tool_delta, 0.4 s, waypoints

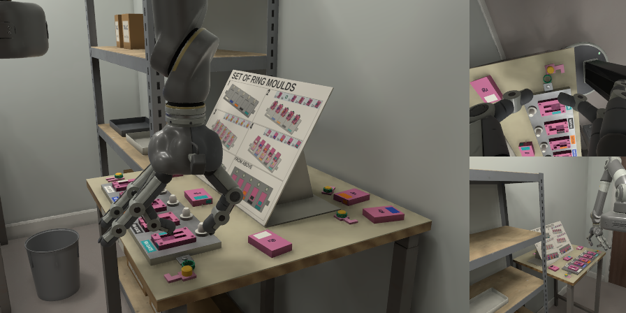R -78 312 640, -2 100 0, -97 -2 -24, 43, tips 0 -39 164, 30 122 159, 0 28 160, -30 125 157. Base. Camera 376, 0 28 96, 100 0 0

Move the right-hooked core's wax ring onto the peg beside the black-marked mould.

R513500525501499531492t500503497i500501498m500496498r500499501 B500500500
